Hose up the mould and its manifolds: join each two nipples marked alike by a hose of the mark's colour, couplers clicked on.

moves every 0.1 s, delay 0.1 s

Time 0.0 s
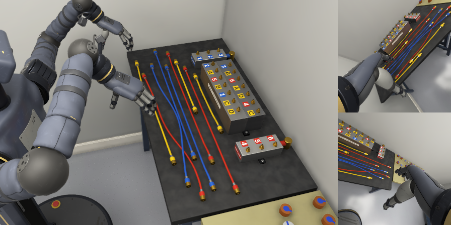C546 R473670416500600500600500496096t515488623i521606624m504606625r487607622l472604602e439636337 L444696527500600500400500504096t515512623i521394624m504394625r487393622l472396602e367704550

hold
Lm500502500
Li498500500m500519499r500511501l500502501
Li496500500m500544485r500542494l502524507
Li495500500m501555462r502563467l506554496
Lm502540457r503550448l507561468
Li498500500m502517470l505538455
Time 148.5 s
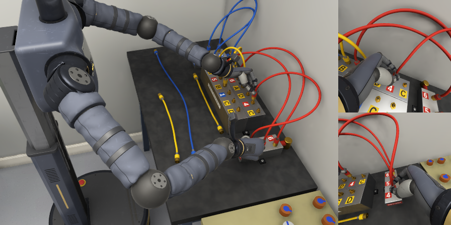C546 R574732435513567573598500482000t515536625i516557626m506545563r490543556l478541551e489675351 L585722491556567451434500425000t515464624i516443626m507455563r490457556l478458551e476681542

L500500501
hold
hold
R500499500
hold
R500499500
R500499500
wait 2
R499502500499500499500 L500502501498500498500
R499505500498500499500 L500504501496500496500
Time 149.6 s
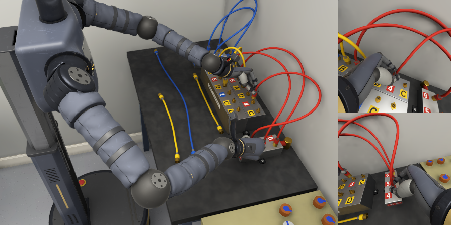C546 R574732435514567573598500482000t515536625i516557626m506545563r490543556l478541551e489675351 L585722491556567451434500425000t515464624i516443626m507455563r490457556l478458551e476681542

R499506501 L500506501
R500505501499501500500 L500505500
R500505500 L500504499
R499505499 L499505499
R499506500 L499506500
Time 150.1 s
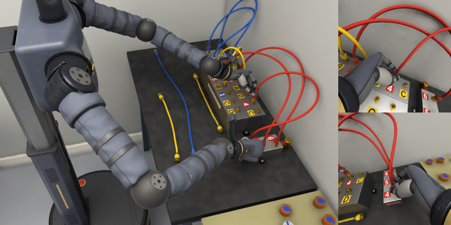C546 R574735435515569571598499481000t515536625i516557626m506545563r490543556l478541551e488677352 L586725492558563449434500425000t515464624i516443626m507455563r490457556l478458551e475684541

R500507500 L500507501
R500506500 L500507501
hold
hold
R500510500t501514495i502485495 L501511500t501487496i503514495
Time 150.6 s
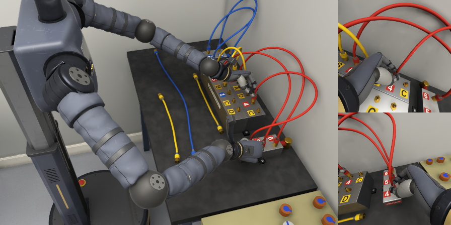C546 R574736435515568572598498481000t516536625i517557626m506545563r490543556l478541551e488679352 L585726492559563449434500425000t516464624i516443626m507455563r490457556l478458551e474685540

R500516500t501515495i502484494 L501516500t501486495i503515494
R501517500 L501518500
R500520499t500515495 L501520500i501515494
R500523498 L501523500
R500522500 L501524500
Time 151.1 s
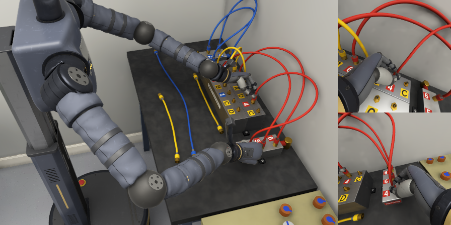C546 R574738435516567572598497481000t517536624i516556626m506545563r490543556l478541551e488681354 L586727491560562449434501425000t518464624i518443626m507455563r490457556l478458551e474686539

R500523500 L501524500
hold
hold
R500515500
R500507501
